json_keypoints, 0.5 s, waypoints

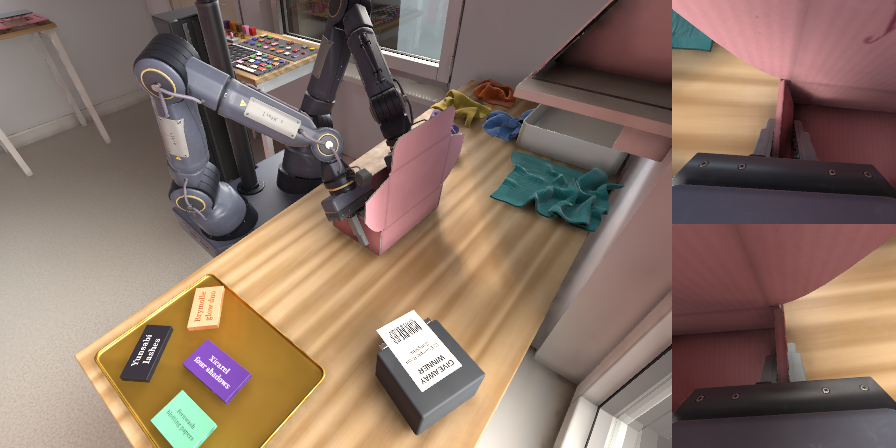R 489 -31 26, 53 0 -85, -1 -100 0, 9. L 488 182 32, 55 0 -83, -1 -100 0, 22. Base. Camera 854 -475 606, -52 51 -68, 72 70 -3
{"right": {"points": [425.0, -30.6, 127.6, 488.6, -16.6, 25.8, 488.4, -45.6, 25.8]}, "left": {"points": [421.8, 182.8, 132.0, 487.9, 161.2, 31.9, 488.1, 203.6, 31.9]}, "base": [0.0, 0.0, 0.000]}

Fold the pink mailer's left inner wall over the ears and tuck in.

{"right": {"points": [423.5, -31.2, 122.4, 488.8, -20.8, 21.8, 488.8, -40.9, 21.7]}, "left": {"points": [421.6, 187.0, 122.2, 487.4, 177.3, 21.8, 487.3, 197.3, 21.8]}, "base": [-0.1, 0.1, 0.000]}
